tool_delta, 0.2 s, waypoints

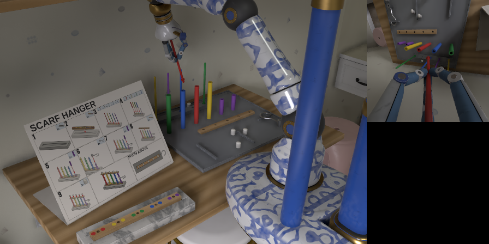R -25 533 1408, 25 94 22, -96 27 -8, 3, tips 0 -9 146, 9 6 146, -7 4 145. Base. Camera 834, 0 49 87, 100 0 0

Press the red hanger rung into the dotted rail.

R548521478503500499498t500508496i490493494m508496496 B500500500
